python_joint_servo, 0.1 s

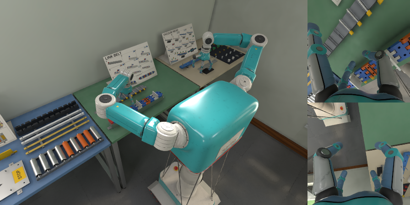R joints 116 92 -99 117 114 -88 99, 374 -362 249, -1 -2 -100, 58 -81 1, 96, tips 0 -55 123, 55 0 123, 0 54 123, -55 0 123. L joints 87 45 -78 85 -96 79 -29, 562 174 117, 21 1 -98, 5 -100 0, 28, tips 0 20 123, 96 0 109, 0 -21 123, -96 0 108. Torso joints 443. Base. Camera -261 594 951, 55 -45 -70, -62 -79 2
right.servo_j([2.017, 1.600, -1.735, 2.046, 1.991, -1.544, 1.722])
right.gripper.move(0.096)
right.move_thumb(0.000, -0.055, 0.123)
right.move_index(0.055, 0.000, 0.123)
right.move_middle(0.000, 0.054, 0.123)
right.move_ring(-0.055, 0.000, 0.123)
left.servo_j([1.515, 0.789, -1.357, 1.480, -1.679, 1.383, -0.505])
left.gripper.move(0.028)
left.move_thumb(0.000, 0.020, 0.123)
left.move_index(0.096, 0.000, 0.109)
left.move_middle(0.000, -0.021, 0.123)
left.move_ring(-0.096, 0.000, 0.108)
torso.move(0.443)
base.move(0.000, 0.000, 0.000)

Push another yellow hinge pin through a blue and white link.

right.servo_j([2.017, 1.600, -1.735, 2.045, 1.991, -1.544, 1.721])
left.servo_j([1.507, 0.662, -1.365, 1.203, -1.683, 1.344, -0.660])
left.gripper.move(0.027)
left.move_middle(0.000, -0.020, 0.123)
